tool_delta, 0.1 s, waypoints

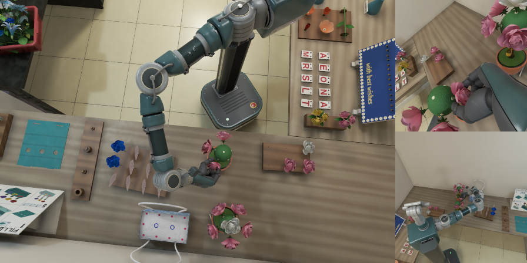R 63 978 99, 46 55 69, 62 35 -70, 11, tips 15 27 124, 16 62 125, 7 44 65, -11 42 58, -22 41 53. Base. Camera 1238, 0 97 22, 100 0 0

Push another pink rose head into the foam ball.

R495484503474512519490t500506500i501494498m500500501r500500500l500500500 B500500499
